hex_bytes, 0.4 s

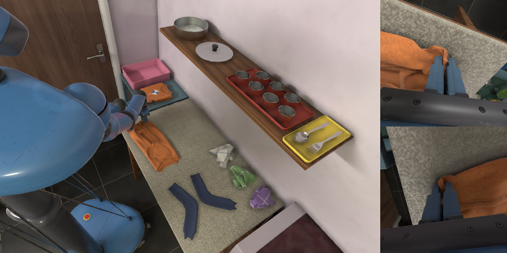R -237 1130 1044, 3 100 2, 65 0 -76, 8. L -319 1129 963, 14 99 6, -65 5 76, 8. Base. Camera 1147, 5 75 66, 100 -7 0

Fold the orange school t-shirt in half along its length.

8218026AD800800800E937F07E66C177E805810EA47FF7FF7FD
